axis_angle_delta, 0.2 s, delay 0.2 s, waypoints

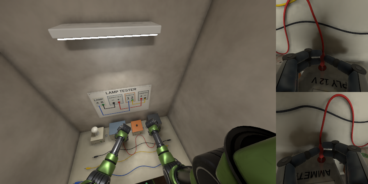R 469 -257 893, 1 10 -99, -7 99 10, 5, tips 0 -14 127, 12 8 130, -12 8 130. L 471 46 894, 1 -14 -99, 10 98 -14, 5, tips 0 13 127, 12 -9 129, -12 -9 130. Base. Camera 112 -19 1843, 72 -16 -68, -22 -98 0

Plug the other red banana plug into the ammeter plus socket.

right position: 0.9 0.0 0.1; rotation: -0.68 -0.06 -0.73 0.7; gripper: 0.0; thumb: 0.0 0.7 -0.4; index: 0.0 -0.5 -0.3; middle: 0.0 -0.7 -0.3
left position: 0.9 0.0 0.0; rotation: -0.19 -0.94 0.28 0.2; gripper: 0.0; thumb: 0.0 -0.7 -0.4; index: 0.0 0.6 -0.3; middle: 0.0 0.6 -0.3
base: 0.1 0.0 0.0
